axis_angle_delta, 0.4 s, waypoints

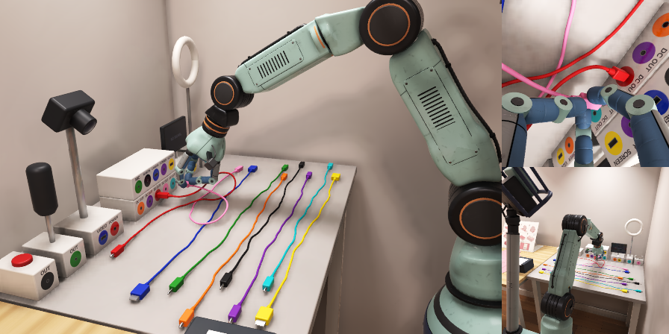R 609 -34 51, 48 2 -88, 88 2 48, 5, tips 0 -8 133, 12 4 145, -12 4 145. Base. Camera 149 843 446, 30 -89 -35, -95 -32 -2

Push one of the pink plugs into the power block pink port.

position: 1.6 -0.9 -0.5; rotation: -0.44 -0.17 -0.88 1.3; gripper: 0.0; thumb: 0.0 0.1 -0.1; index: -2.0 -0.8 -1.3; middle: 2.0 -0.8 -1.3
base: 0.0 0.0 0.0
